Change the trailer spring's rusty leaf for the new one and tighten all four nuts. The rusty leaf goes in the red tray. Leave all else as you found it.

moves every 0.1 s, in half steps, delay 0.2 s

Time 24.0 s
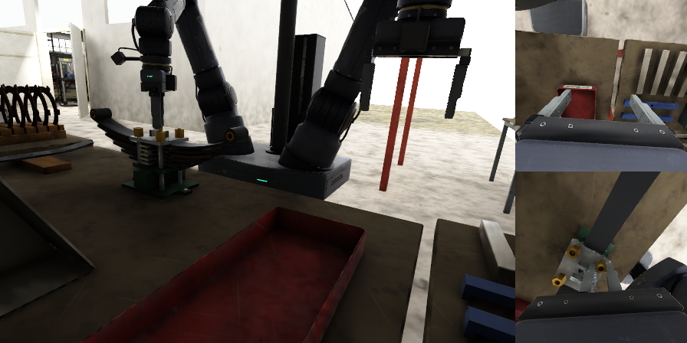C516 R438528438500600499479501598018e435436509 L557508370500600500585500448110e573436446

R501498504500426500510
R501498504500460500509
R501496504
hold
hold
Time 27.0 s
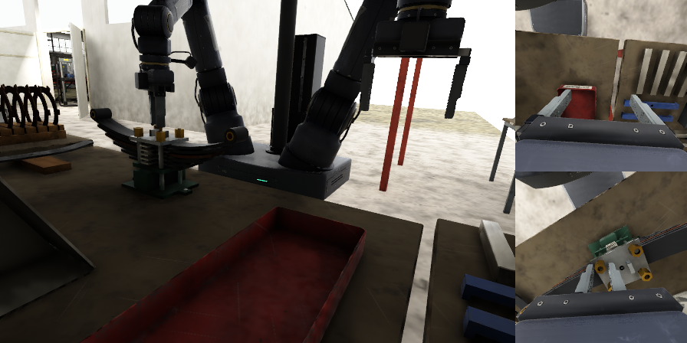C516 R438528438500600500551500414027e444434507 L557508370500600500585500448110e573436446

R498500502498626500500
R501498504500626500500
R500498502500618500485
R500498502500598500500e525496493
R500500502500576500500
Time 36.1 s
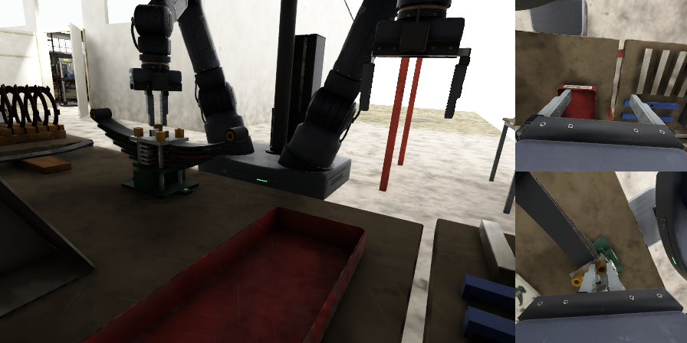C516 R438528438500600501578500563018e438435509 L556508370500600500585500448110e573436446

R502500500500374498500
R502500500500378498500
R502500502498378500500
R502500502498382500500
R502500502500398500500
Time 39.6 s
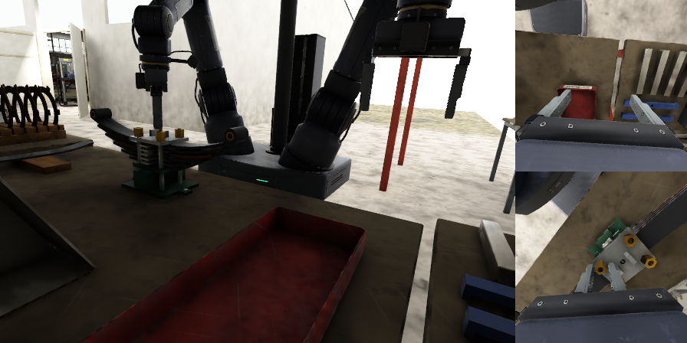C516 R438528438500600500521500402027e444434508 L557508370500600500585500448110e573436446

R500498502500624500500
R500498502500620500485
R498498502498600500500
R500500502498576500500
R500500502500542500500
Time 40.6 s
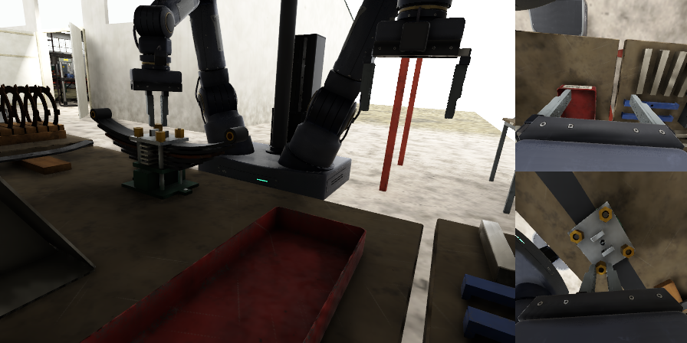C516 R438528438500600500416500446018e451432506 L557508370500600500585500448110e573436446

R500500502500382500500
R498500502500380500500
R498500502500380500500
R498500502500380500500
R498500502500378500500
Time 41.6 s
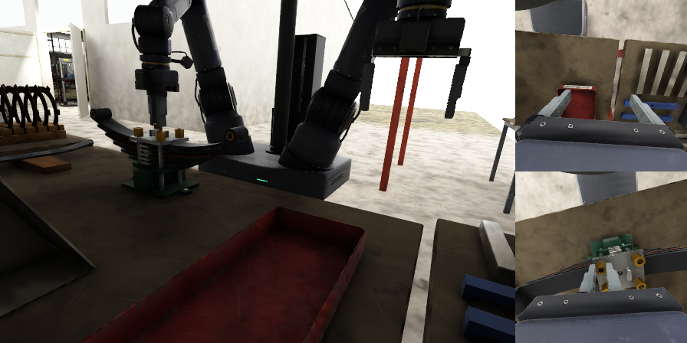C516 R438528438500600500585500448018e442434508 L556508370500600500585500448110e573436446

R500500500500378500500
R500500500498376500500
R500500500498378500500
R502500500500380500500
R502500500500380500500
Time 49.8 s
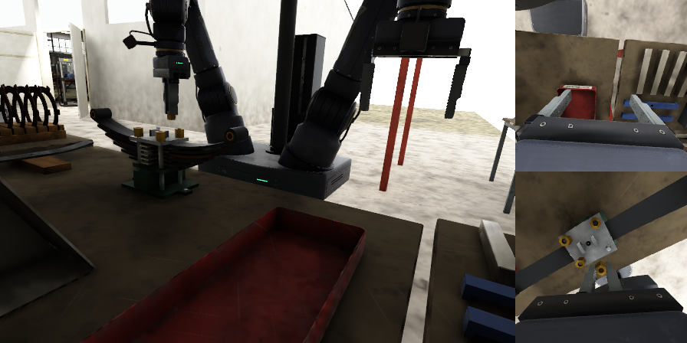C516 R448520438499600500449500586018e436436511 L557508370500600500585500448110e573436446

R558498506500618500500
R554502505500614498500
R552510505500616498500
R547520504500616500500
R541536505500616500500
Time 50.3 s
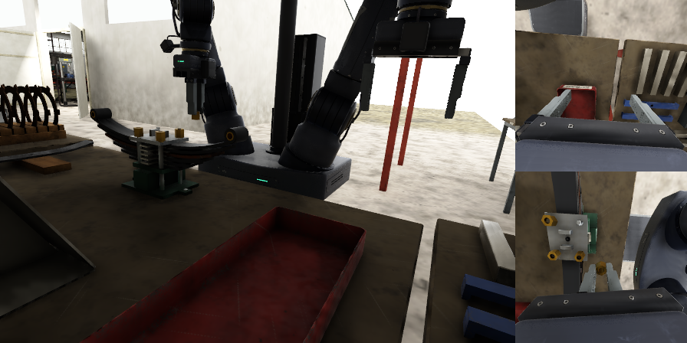C516 R463520439500600500547500588018e441434509 L557508370500600500585500448110e573436446

R535552504500616500500
R529574503498616500500e538498465
R523590502498614500500
R517594503498600500500
R509586504500578498500
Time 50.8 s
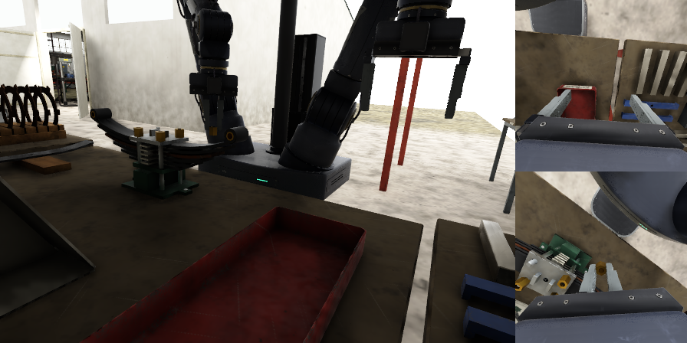C516 R473531439500600501600500506018e448434502 L557508370500600500585500448110e573436446

R505580503500548498500
R502572502498522500500
R500556502
R501538504
R499524504500500498500
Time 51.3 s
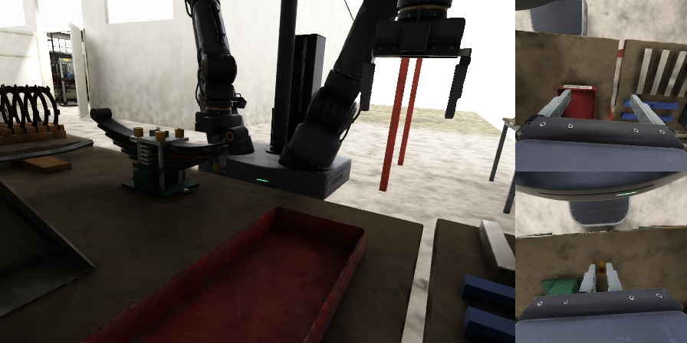C516 R475553439500600501586500450018e457437488 L557508370500600500585500448110e573436446

R498520502
hold
R500504502500500500514
hold
hold
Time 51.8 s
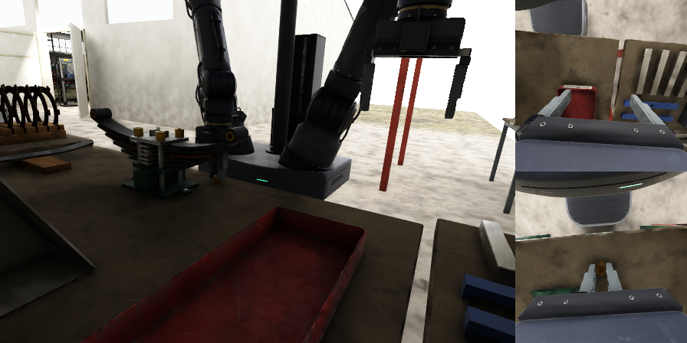C516 R475560439500600500586500449019e458439483 L557508370500600500585500448110e573436446

hold
hold
hold
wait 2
R500482502500506500500
R500460502500514500493
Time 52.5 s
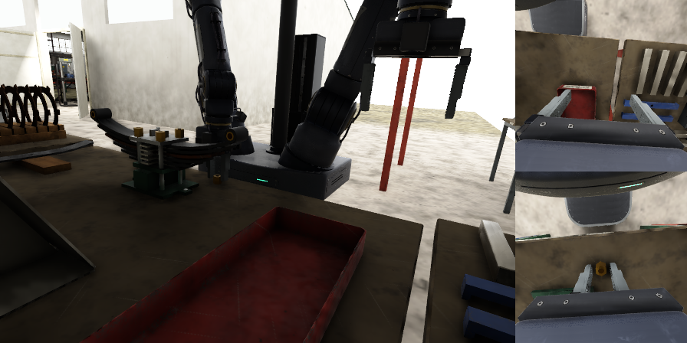C516 R476560439500600500586500449032e458439483 L557508370500600500585500448110e573436446

R498434500498530500500
R494416499498548500500
R491394496500576500500
R486380490500598500500
R477382484500612500500
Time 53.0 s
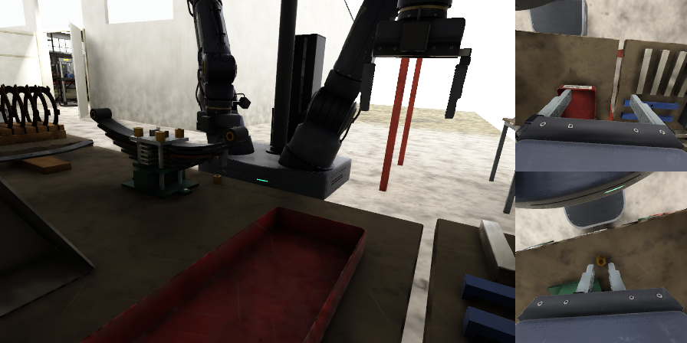C516 R475549439500600499574499433025e458435492 L557508370500600500585500448110e573436446

R468400477502614500500
R449432462502618500500
R432466449500614500500
R416492438500612502500
R413504436500604500500
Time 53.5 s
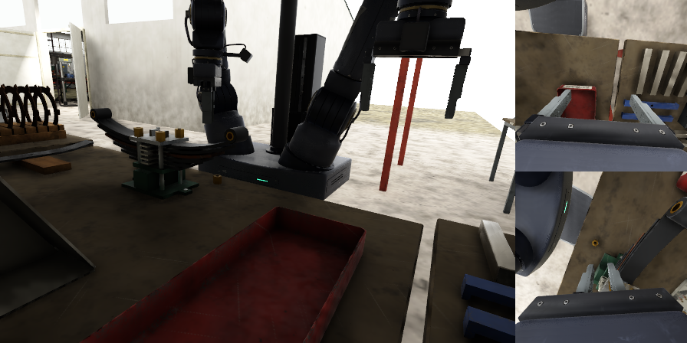C516 R468523433501600500489500401025e458432504 L557508370500600500585500448110e573436446

R427510444500586500500
R442510458498568500500
R463514474498544502500
R479520487498526502500
R491526496
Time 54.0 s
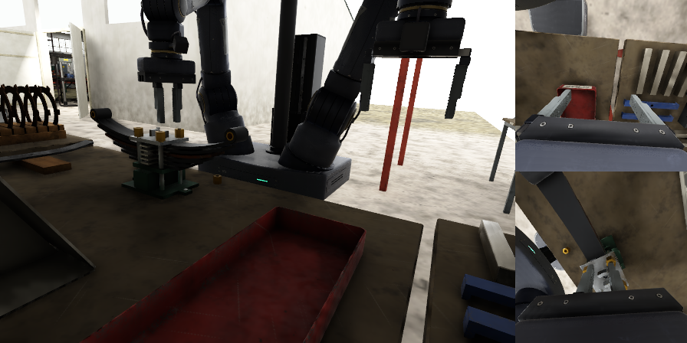C516 R449523419501600500419501442025e461435491 L557508370500600500585500448110e573436446

R496526501
R498516502
R500506502500500498484
hold
R500498502500500500500
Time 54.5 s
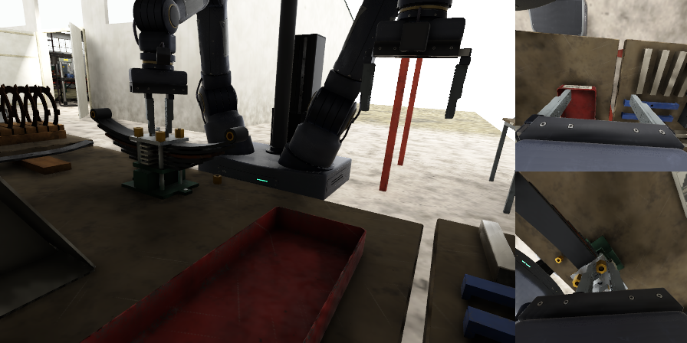C516 R446529417500600500413499451025e462437486 L557508370500600500585500448110e573436446

hold
R501498504
hold
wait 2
R501498504500474500500
R501498504500446500500
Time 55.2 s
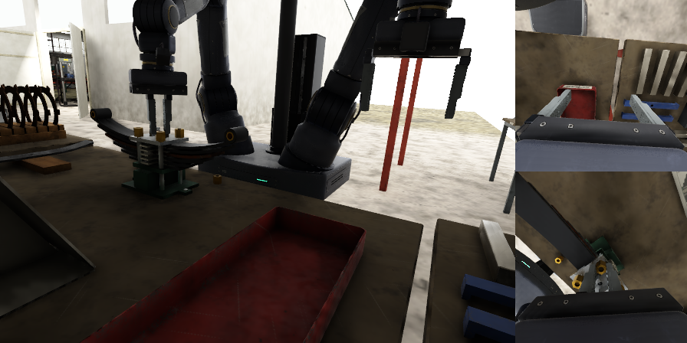C516 R446529416500600500413500452018e462437486 L557508370500600500585500448110e573436446

R501498504500412500500
R501498504500388500500
R501498504500378500500
R501498504502374500500
R501498504502376500500
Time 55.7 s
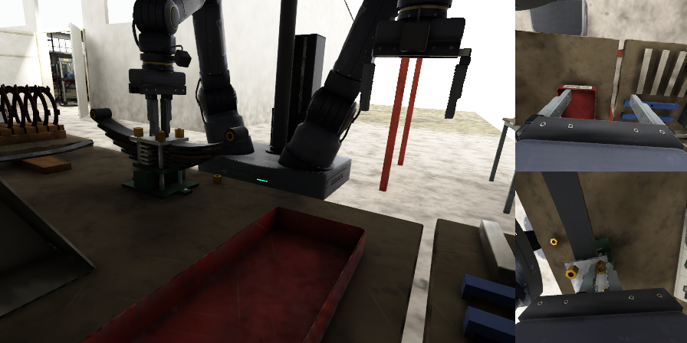C516 R446529416500600499450499414018e457437487 L557508370500600500585500448110e573436446

R501498504502376500500
R501498504502376498500
R501498504502376498500
R501498504500376500500
R501498504500374500500
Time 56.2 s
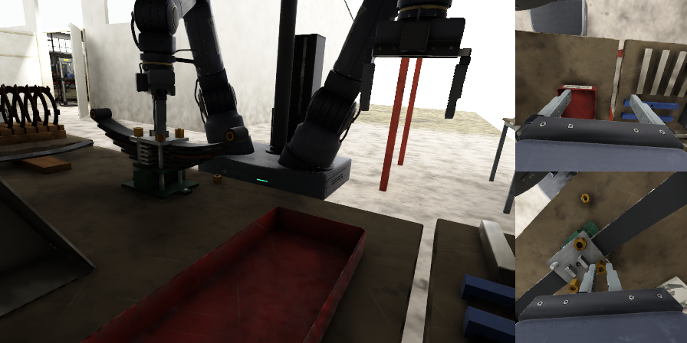C516 R446529416500600500554500416018e448438488 L557508370500600500585500448110e573436446

R501498504500374500500
R501498504502374500500
R501498504502378500500
R501498504500374500500
R501498504500374500500
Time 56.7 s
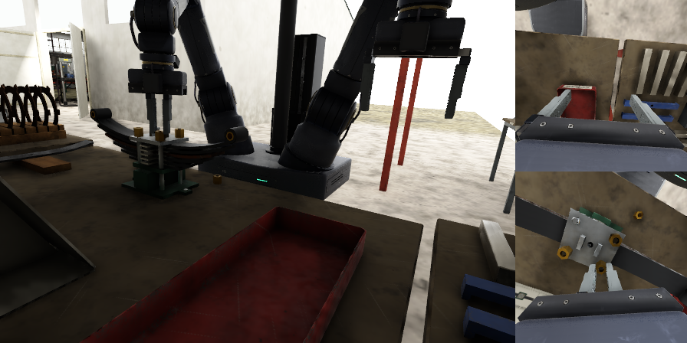C516 R446528416500600500600500509018e441440489 L557508370500600500585500448110e573436446

R501498504500376500500
R501498504500378500500
R501498504500374500500
R501498504500376500500
R501498504500376500500
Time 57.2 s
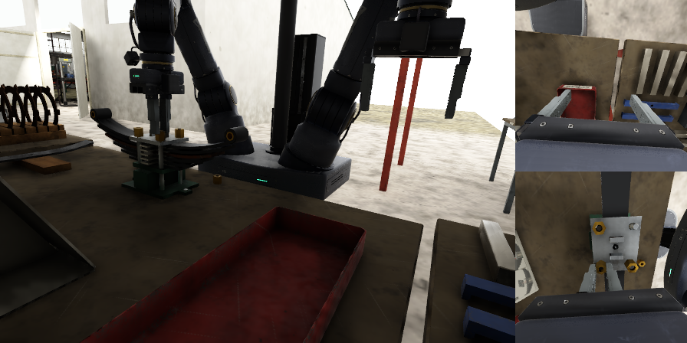C516 R446528416500600500537500593018e434442489 L557508370500600500585500448110e573436446

R501498504500376500500
R501498504500382500500
R501498504500398500500
R501498504500424500510
R501496504500458500509
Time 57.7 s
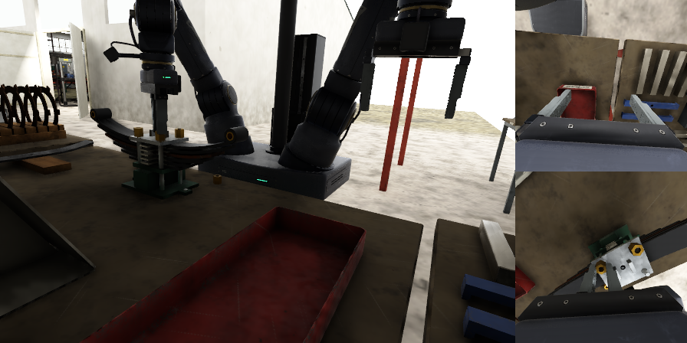C516 R446528416500600499436500577018e427445489 L557508370500600500585500448110e573436446

hold
hold
hold
hold
hold
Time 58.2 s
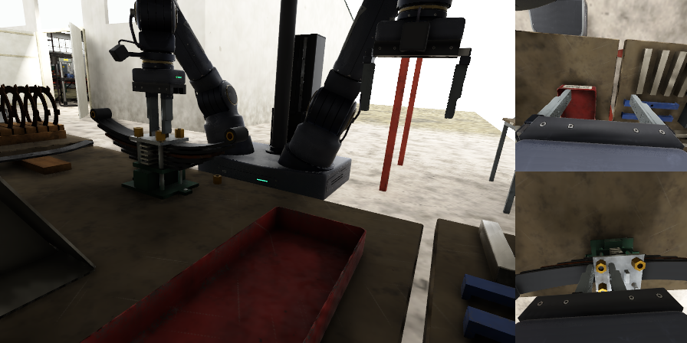C516 R446528417500600499413500549027e425446489 L557508370500600500585500448110e573436446

hold
R500498500500524500500
R500498498500554500500
R500498500500586500500
R500498502500610500500
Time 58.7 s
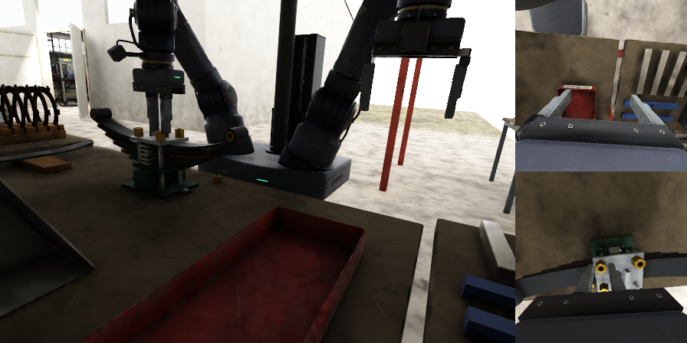C516 R446528416500600500419500558027e425446489 L557508370500600500585500448110e573436446

R500498502500620500500
R500498502500624500500
R500498502500624500500
R498498502500626500500
R498500502500624500500e532488498
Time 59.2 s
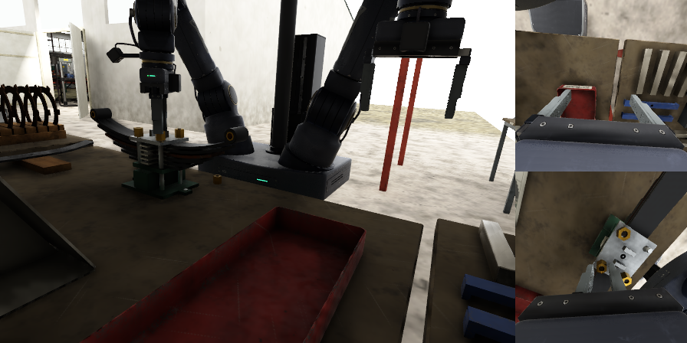C516 R446528416500600500503500600027e431443489 L557508370500600500585500448110e573436446

R500500502500624500500
R500498502500624500500
R500498502500624500500
R498498502500624500500
R501500504500622500500
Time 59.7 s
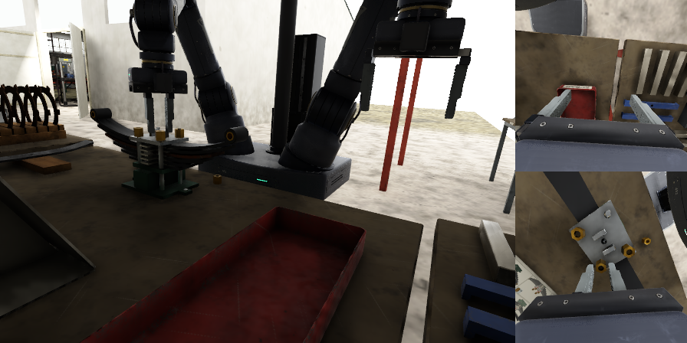C516 R446528416500600500590500544027e438440489 L557508370500600500585500448110e573436446

R501500504500620500500
R500500502500624500500
R498498502500624500500
R498498502500626500500
R500498502500622500500
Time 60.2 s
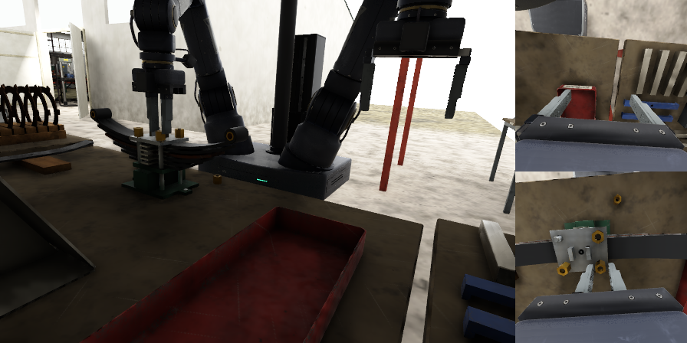C516 R446528416500600500580500440027e445439488 L557508370500600500585500448110e573436446

R500498502500622500500
R500498502498622500500
R498500502498622500500
R499500504500624500500
R498500502500620500485
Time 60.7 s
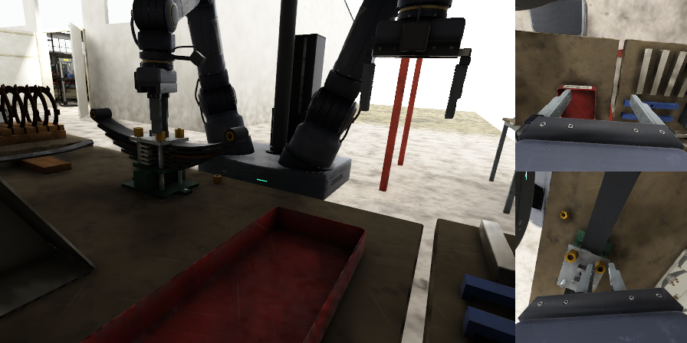C516 R446528416500600500486500401027e453437488 L557508370500600500585500448110e573436446

R500498502500600500500
R500498502500574500500
R498498502498544500500
R498498502498512500500
R500498502500476500500
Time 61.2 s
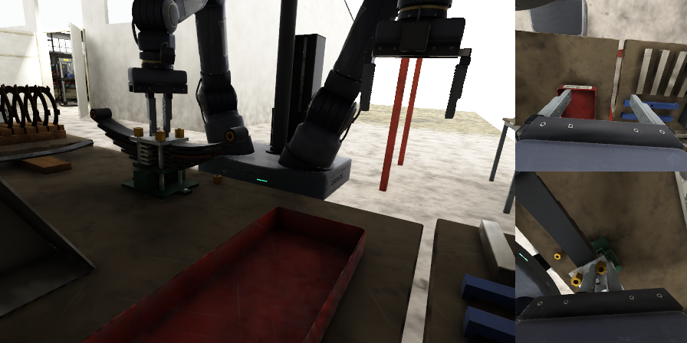C516 R446528416500600500415500447018e461437486 L557508370500600500585500448110e573436446

R500498502500446500493
R500498502500414500504
R498498502500392500500
R498498502500380500500
R498498502500376500500
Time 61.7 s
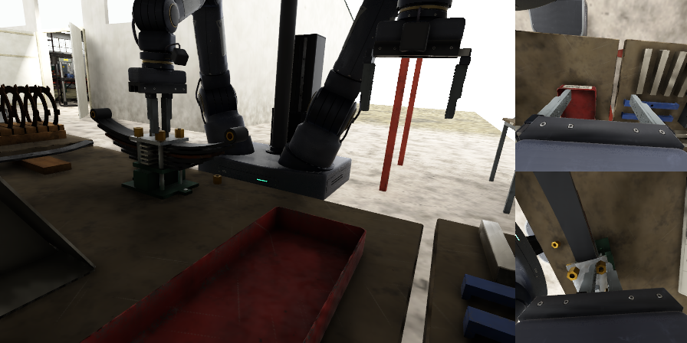C516 R447528416500600500443500418018e458437487 L557508370500600500585500448110e573436446

R498498500500376500500
R498498500500378500500
R498498500500376498500
R498498500500378498500
R498498498498376500500
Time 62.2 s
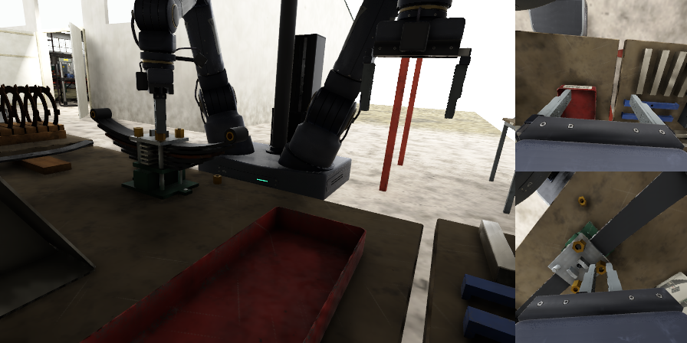C516 R447528417500600500547501412018e449438488 L557508370500600500585500448110e573436446

R500498498498376500500
R500498498498380500500
R500498498498376500500
R500498498498376498500
R502498498498376498500
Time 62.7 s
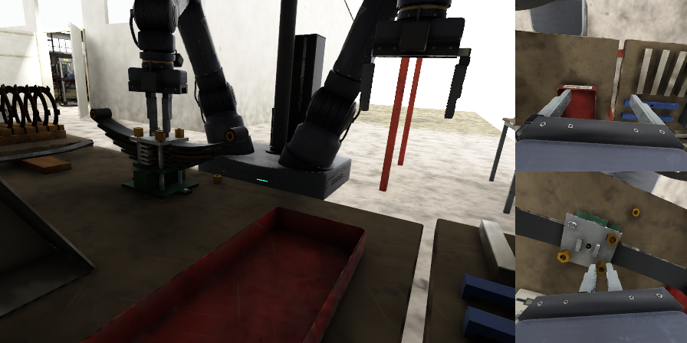C516 R446528417500600501600500499018e442439489 L556508370500600500585500448110e573436446

R502498498498378500500
R502498498498376500500
R502498500500376500500
R502498500500376498500
R502498500500374498500
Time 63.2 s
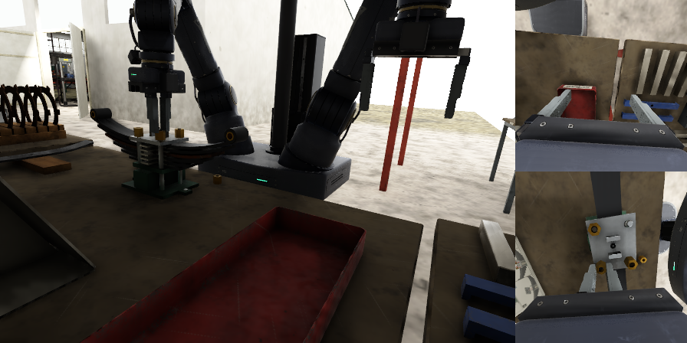C516 R446528417499600500547500588018e435442489 L556508370500600500585500448110e573436446

R504498499500374498500e482510499
R504498499498376498500
R502498502500380498500
R502498502500398500500
R502498502500424500510
